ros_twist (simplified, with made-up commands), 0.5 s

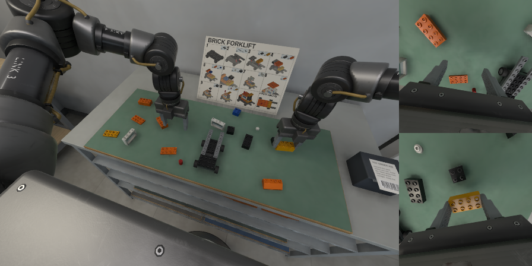R 548 -166 81, 0 0 -100, 21 -98 0, 62. L 494 258 94, -1 0 -100, 5 -100 0, 78. Base. Head 19 52. Camera 121 25 583, 59 20 -78, 33 -94 0

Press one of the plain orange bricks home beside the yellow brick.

right_twist: {linear: {x: -0.052, y: 0.219, z: 0.023}, angular: {x: -0.01, y: 0.00, z: -0.16}}
right_gripper: {position: 0.053}
left_twist: {linear: {x: 0.120, y: 0.207, z: 0.000}, angular: {x: 0.00, y: -0.01, z: 0.03}}
left_gripper: {position: 0.078}
cmd_vel: {linear: {x: 0.000, y: 0.000}, angular: {z: 0.000}}
head: {pan: 0.00, tilt: 0.00}
